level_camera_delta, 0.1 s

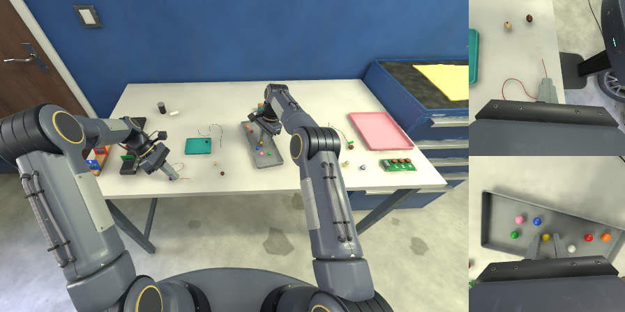R 122 634 615, -12 99 -8, -55 0 84, 26. L -217 621 427, 57 78 -25, -13 -22 -97, 0. Camera 653, 0 77 64, 100 0 0

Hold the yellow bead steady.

R500500500500500500484 L499499501496504493501
